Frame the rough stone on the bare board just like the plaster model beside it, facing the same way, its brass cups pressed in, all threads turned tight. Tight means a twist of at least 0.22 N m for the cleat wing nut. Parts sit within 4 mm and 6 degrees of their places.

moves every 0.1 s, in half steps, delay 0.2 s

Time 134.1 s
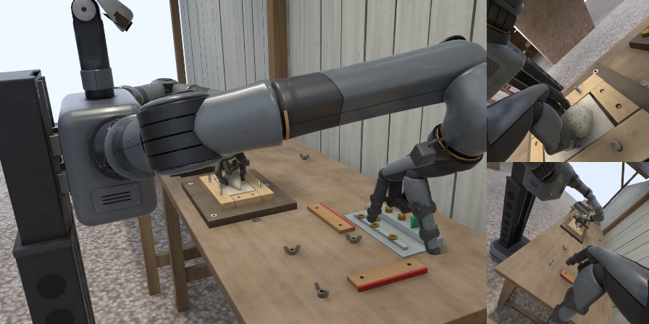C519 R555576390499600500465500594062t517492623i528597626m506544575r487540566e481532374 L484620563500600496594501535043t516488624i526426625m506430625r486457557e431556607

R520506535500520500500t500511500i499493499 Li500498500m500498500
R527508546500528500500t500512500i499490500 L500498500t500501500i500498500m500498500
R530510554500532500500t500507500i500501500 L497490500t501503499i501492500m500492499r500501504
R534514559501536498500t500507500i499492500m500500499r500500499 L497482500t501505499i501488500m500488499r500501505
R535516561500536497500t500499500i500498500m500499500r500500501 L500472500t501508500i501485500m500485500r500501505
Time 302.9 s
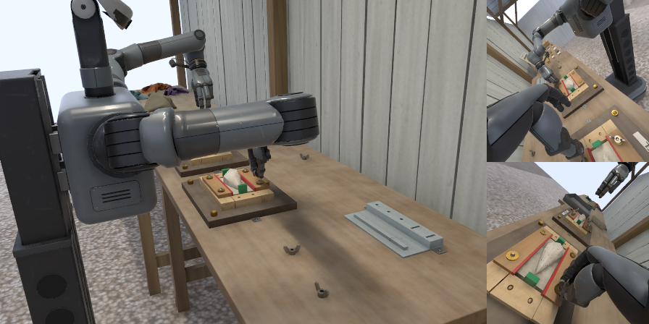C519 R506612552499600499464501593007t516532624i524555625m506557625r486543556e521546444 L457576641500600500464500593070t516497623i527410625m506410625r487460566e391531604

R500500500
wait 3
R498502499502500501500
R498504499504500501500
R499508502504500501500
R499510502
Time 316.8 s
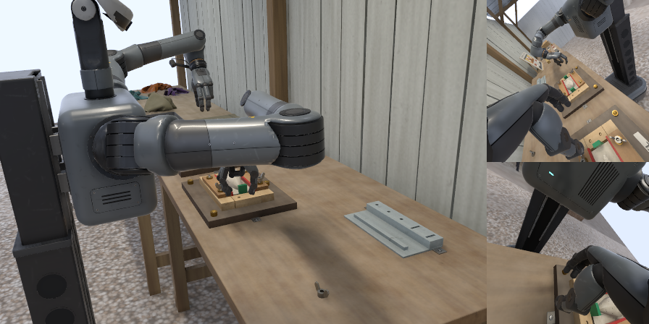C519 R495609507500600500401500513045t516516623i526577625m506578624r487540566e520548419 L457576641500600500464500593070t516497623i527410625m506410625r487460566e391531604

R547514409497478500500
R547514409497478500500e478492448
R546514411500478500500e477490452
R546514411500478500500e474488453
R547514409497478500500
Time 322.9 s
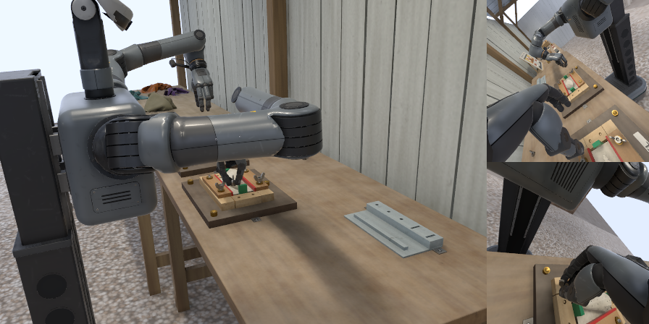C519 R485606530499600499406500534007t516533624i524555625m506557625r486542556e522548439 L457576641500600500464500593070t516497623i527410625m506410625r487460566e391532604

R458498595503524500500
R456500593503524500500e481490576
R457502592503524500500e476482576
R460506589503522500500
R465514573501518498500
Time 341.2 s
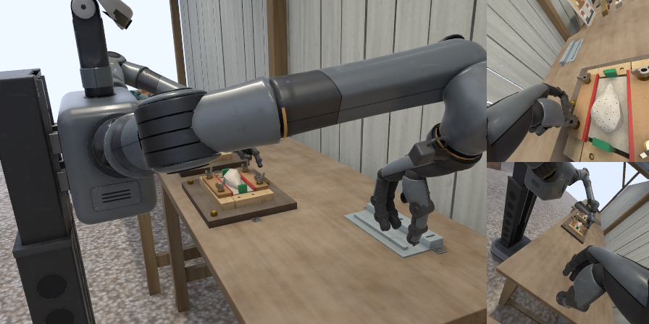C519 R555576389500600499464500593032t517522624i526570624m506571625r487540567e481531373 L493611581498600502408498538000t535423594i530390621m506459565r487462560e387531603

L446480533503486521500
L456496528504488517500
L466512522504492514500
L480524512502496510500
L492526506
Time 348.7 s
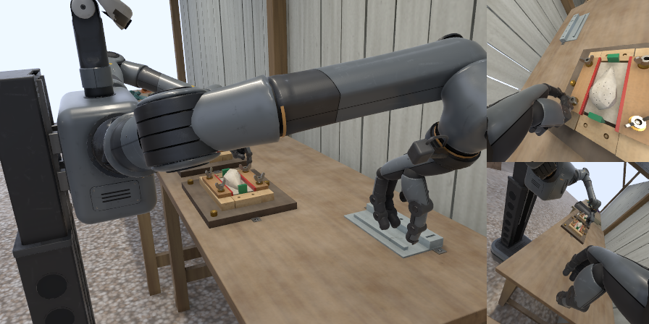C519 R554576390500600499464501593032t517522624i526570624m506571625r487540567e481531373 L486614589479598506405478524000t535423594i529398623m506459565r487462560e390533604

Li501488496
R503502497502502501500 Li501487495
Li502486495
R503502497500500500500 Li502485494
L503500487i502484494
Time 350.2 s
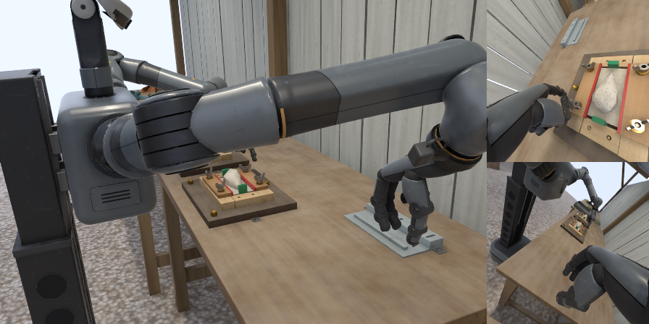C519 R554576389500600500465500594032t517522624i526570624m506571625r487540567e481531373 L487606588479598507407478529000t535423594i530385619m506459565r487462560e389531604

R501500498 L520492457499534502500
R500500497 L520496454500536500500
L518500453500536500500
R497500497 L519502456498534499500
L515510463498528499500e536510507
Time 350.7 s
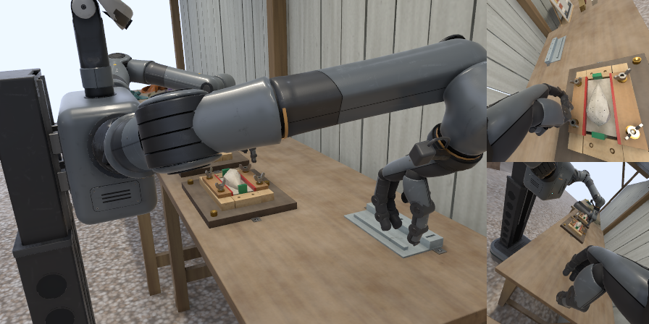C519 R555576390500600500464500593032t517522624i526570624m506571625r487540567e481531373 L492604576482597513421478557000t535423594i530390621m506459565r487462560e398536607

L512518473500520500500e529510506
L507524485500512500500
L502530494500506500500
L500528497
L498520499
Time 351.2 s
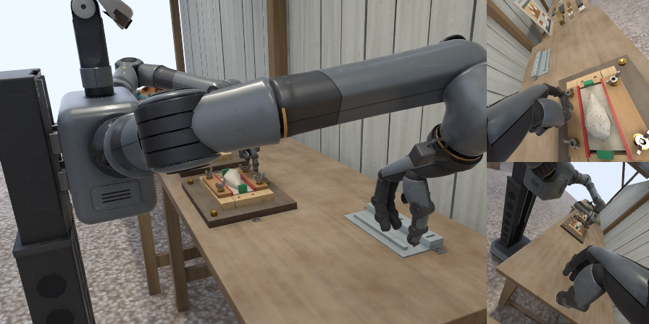C519 R555576389500600500464500593032t517522624i526570624m506571625r487540567e481531373 L495609570485598516432478570000t535423594i530390621m506459565r487462560e405539609

L500510500
L500506500
hold
hold
hold
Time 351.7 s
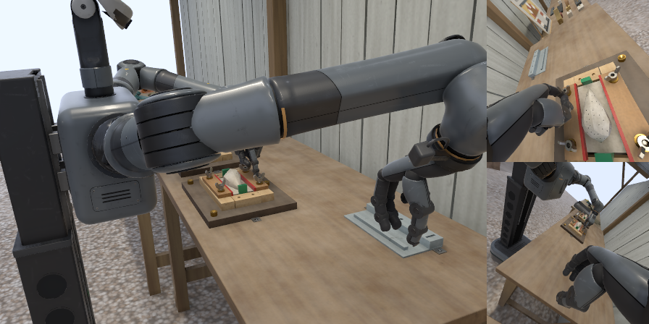C519 R555576389500600500464500593032t517522624i526570624m506571625r487540567e481531373 L495612570485598516432478570000t535423594i530390621m506459565r487462560e405540609

L506498502499500502500
L516498503
L526500501
L531500494498500499500
L528500479
L521500465
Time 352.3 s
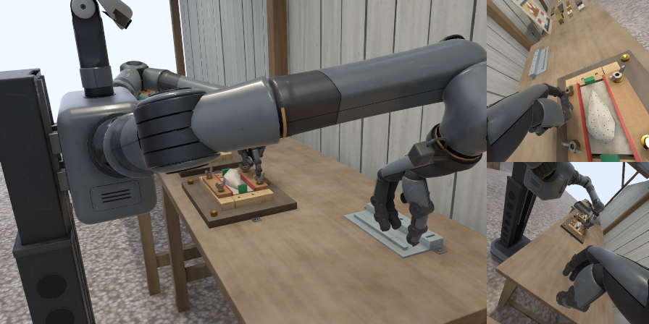C519 R555576389500600500464500593032t517522624i526570624m506571625r487540567e481531373 L499612570484598515432478570000t535423594i530390621m506459565r487462560e410543609

R500500500 L503500459i500498499
L482500459
L463500472i500497498
L452500492i500496498
L457500517i500497499
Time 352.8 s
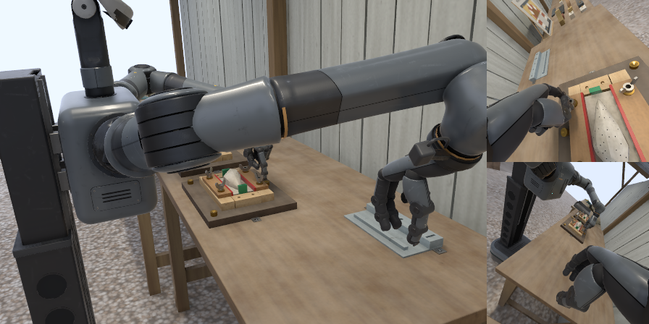C519 R555576389499600500464500593032t517522624i526570624m506571625r487540567e481531373 L500613561485598514432479570000t535423594i529392621m506459565r487462560e411544610

L471500535
L494502545
L517502543
L537500531i500504502
L553500521i500505502
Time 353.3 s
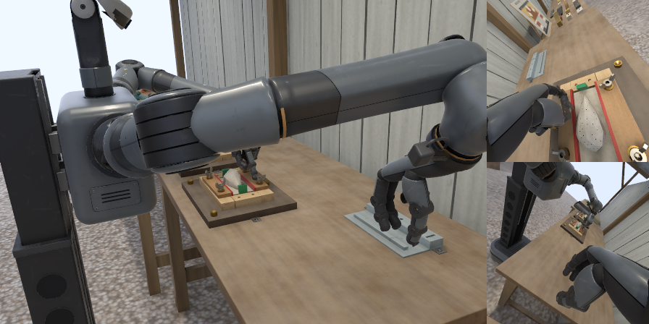C519 R554576389500600500464500593032t517522624i526570624m506571625r487540567e481531373 L493613567485598514432479571000t535423594i530385618m506459565r487462560e405541609

L548502493i500503501e546516502
L534500468e536508501
L509498455
L486500454i500497499
L469500469i500496498
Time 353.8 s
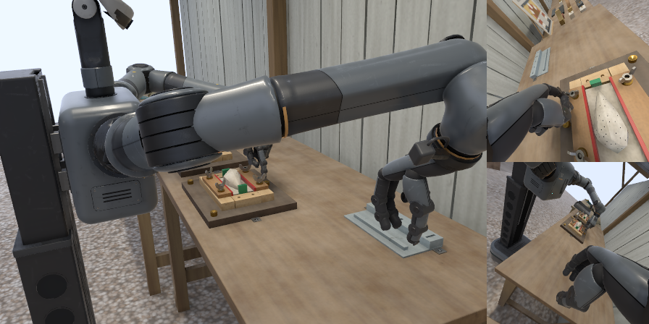C519 R555576390499600499464500593032t517522624i526570624m506571625r487540567e481531373 L503613566484598514432479570000t535423594i529393622m506459565r487462560e414544610

L456500487
L457500511i500498499
L466500532
L487500541i500501501
L508502543i500502501
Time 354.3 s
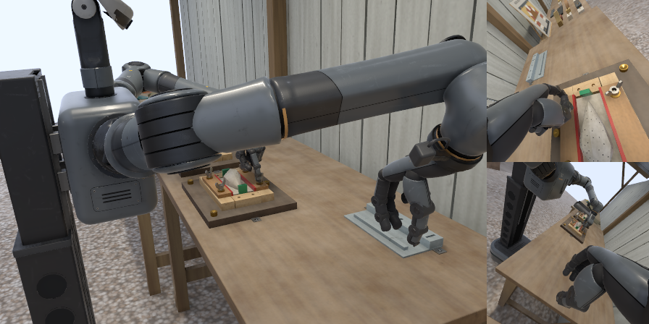C519 R555576389499600500465500593032t517522624i526570624m506571625r487540567e481531373 L494613563485598514431479570000t535423594i530386619m506459565r487462560e405541609

L530502536
L549500528i500505502
L551504501i500504502
L542502475
R500500497 L517500457
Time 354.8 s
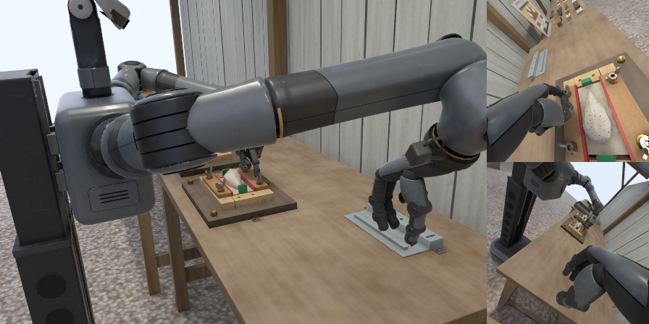C519 R554576389500600500464500593032t517522624i526570624m506571625r487540567e481531373 L499613570485598514433479571000t535423594i529391621m506459565r487462560e410543609

L493498452
L471500463
L459502481i500497499
L456502505i500497499
L461500525i500499499
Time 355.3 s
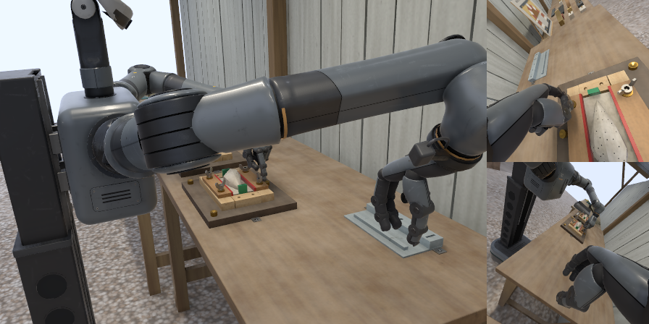C519 R555576389499600500464500593032t517522624i526570624m506571625r487540567e481531373 L499613561485598514431479570000t535423594i529391621m506459565r487462560e411544610

L481500539i500501500
L501500545
L525500539
L544500529i500504502e534510503
L550502503i500503501e544512503
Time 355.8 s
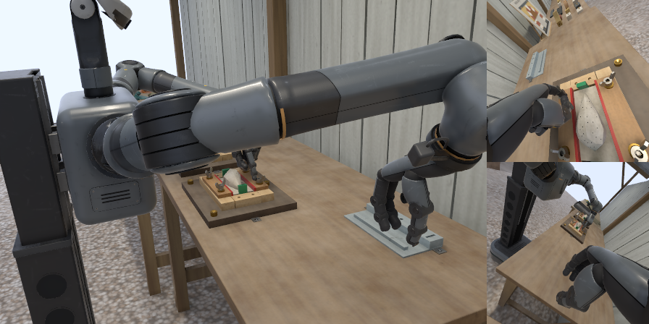C519 R554576389500600500464500593032t517522624i526570624m506571625r487540567e481531373 L493613568485598514432479571000t535423594i530386619m506459565r487462560e405541609

L544500479
L522498461
L500500456
L480500462
L462500474i500497499
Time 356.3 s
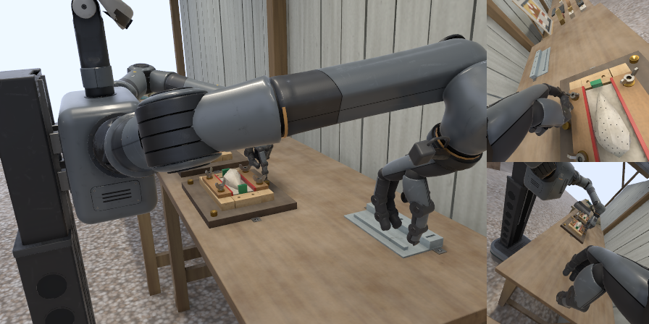C519 R555576389499600500464500593032t517522624i526570624m506571625r487540567e481531373 L502613565484598514432479570000t535423594i529393622m506459565r487462560e414544610

L454500496i500497499
L459500518i500498500
L475500536
L494502545i500503501
L518502541i500503501
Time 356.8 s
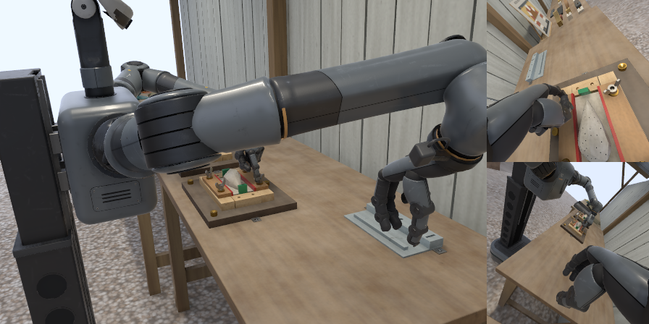C519 R554576389499600500465500593032t517522624i526570624m506571625r487540567e481531373 L494613563485598514432479570000t535423594i530385619m506459565r487462560e405540609

L537500531i500504502
L547500516i500504502
L542502496i500503501
L527500483
L515498476i500499499
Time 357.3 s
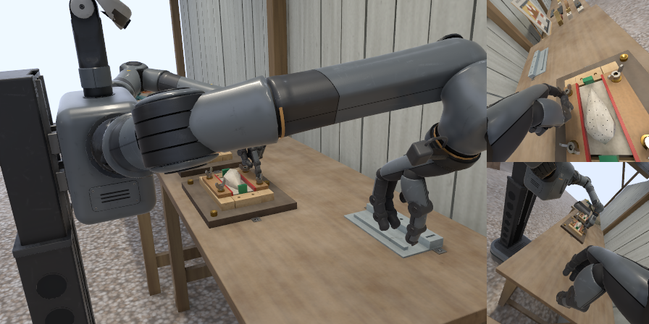C519 R555576390500600500464500593032t517522624i526570624m506571625r487540567e481531373 L499614570485598514432479571000t535423594i529392622m506459565r487462560e410543609

L509498476
L504500480i500496499
L501500480
L498500480
L497502482i501492497
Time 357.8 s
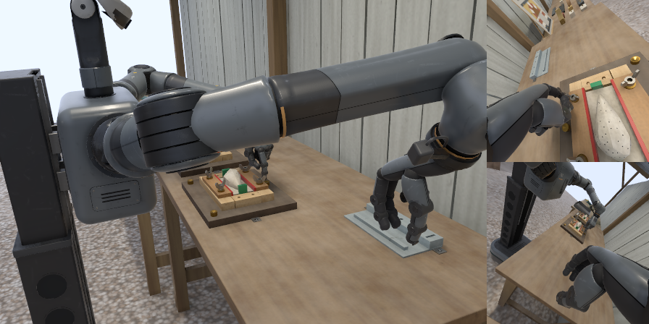C519 R555576390500600500464500593032t517522624i526570624m506571625r487540567e481531373 L503613566485598514431479570000t535423594i529398623m506459565r487462560e414545610

L496502483i501490497
L494502485i501489496
Li501488495
Li501487495
hold
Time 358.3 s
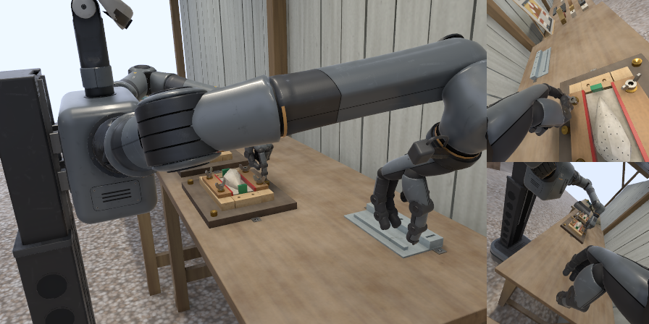C519 R555576390500600499464500593032t517522624i526570624m506571625r487540567e481531373 L502613565485598514430479569000t535423594i529399624m506459565r487462560e413545610

Li502486495
Li502485494
Li502484493
Li502483493
L499498486i502482492
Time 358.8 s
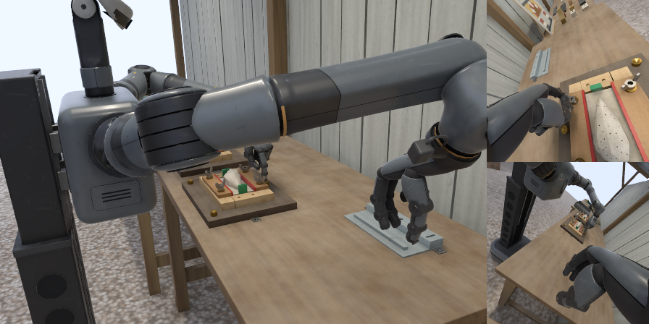C519 R555576390500600499464500593032t517522624i526570624m506571625r487540567e481531373 L502614565485598514430479569000t535423594i529396623m506459565r487462560e413545610

L499496489i502482491
L501490493
L501482496498502499500
L502472501i501496497
L498470509500506500500i499509505
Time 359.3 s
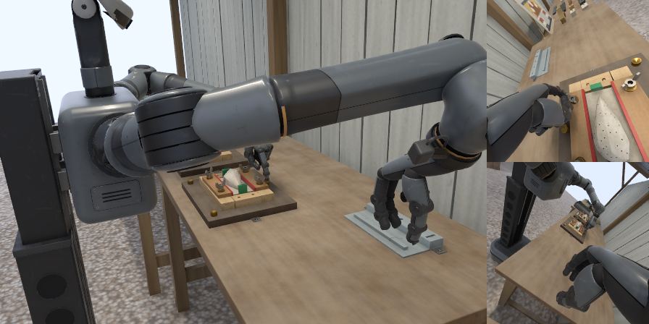C519 R555576389499600500465500594032t517522624i526570624m506571625r487540567e481531373 L503613564485598514431479569000t535423594i531379615m506459565r487462560e413544610

R502498504 L494470511499510502500i499512507
R502500504 L490474509500518500500i499510506
L485482506500526500500
L483488504500532500500i500503501
L482494506500536500500e498492499
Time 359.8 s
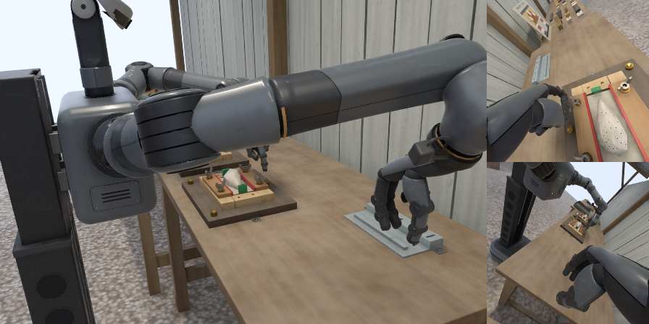C519 R555576390499600500465500593032t517522624i526570624m506571625r487540567e481531373 L501605566487598516438480576000t535423594i530388620m506459565r487462560e411542609

L481496507500538500500
R498498499 L482498506502538501500
L482498506502538501500
L481498507500538500500
L481498507500536500500
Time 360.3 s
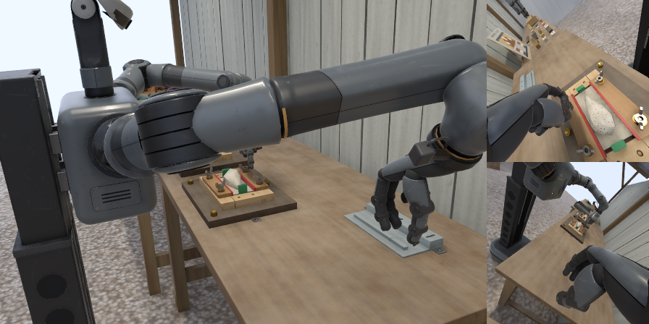C519 R555576389500600500464500593032t517522624i526570624m506571625r487540567e481531373 L496604568493598519468479593000t535423594i529390621m506459565r487462560e411541609

L481500507502536501500
L481502507502536501500
L481500507500536500500
L479500506499538502500
L480500509500538500500
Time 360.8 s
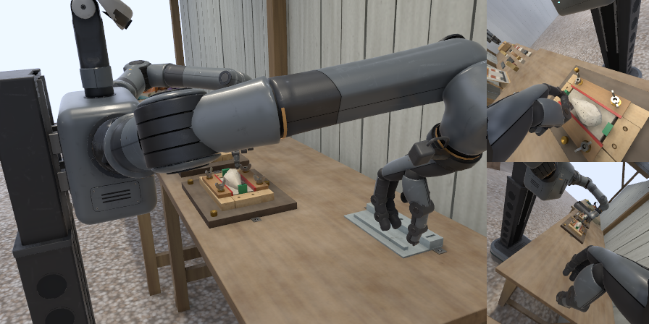C519 R555576389500600500464500593032t517522624i526570624m506571625r487540567e481531373 L491603570501598521502479598000t535423594i529390621m506459565r487462560e411541609

L481500507500536500500
L481500507502536501500
L481500507502536501500e500494500
L481500507500536500500
L481500507500538500500
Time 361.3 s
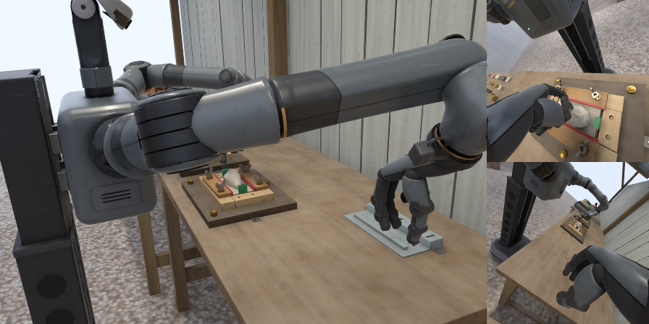C519 R555576389500600500464500593032t517522624i526570624m506571625r487540567e481531373 L486603572508598519537480591000t535423594i529390621m506459565r487462560e411541609

L480500509502538501500
L482500509502536501500
L482500509500536500500
L481500507500536500500
L481502507502534501500
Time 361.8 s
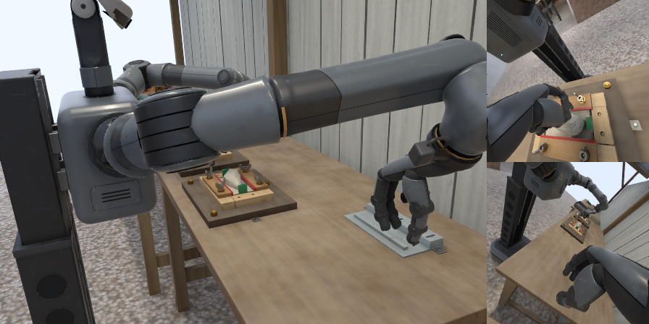C519 R555576389500600500464500593032t517522624i526570624m506571625r487540567e481531373 L481603574514598515566480572000t535423594i529390621m506459565r487462560e411541609

L484508507502530501500
L488516505500524500500
L492524504500516500500
L496530502500510500500
L499530502
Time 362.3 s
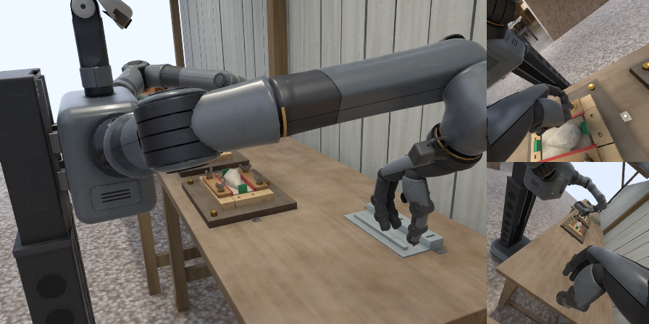C519 R555576389500600500464500593032t517522624i526570624m506571625r487540567e481531373 L477606576518598510584480551000t535423594i529390621m506459565r487462560e410542609

L500522500
L500514500
hold
L500502500
hold
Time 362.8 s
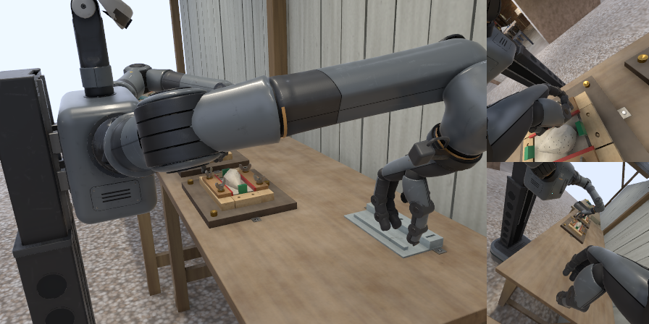C519 R555576389500600500464500593032t517522624i526570624m506571625r487540567e481531373 L477612576518598510585480548000t535423594i529390621m506459565r487462560e410544610

hold
Re502512501
L503500505
L511500512
L520500514
L528502510
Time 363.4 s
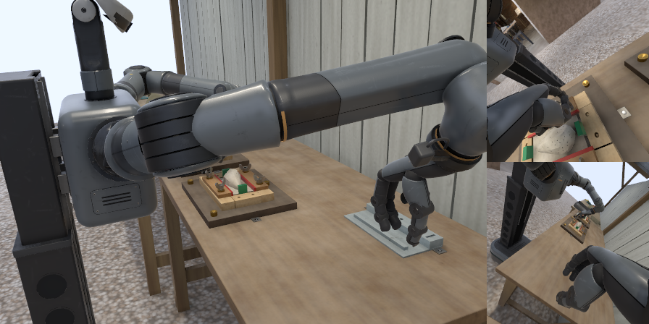C519 R555576389499600500464500593032t517522624i526570624m506571625r487540567e481532374 L477612577518598510585479548000t535423594i529390621m506459565r487462560e411546610

L537500497
L537500481
L524500465
L506500453500498500500
L483498457
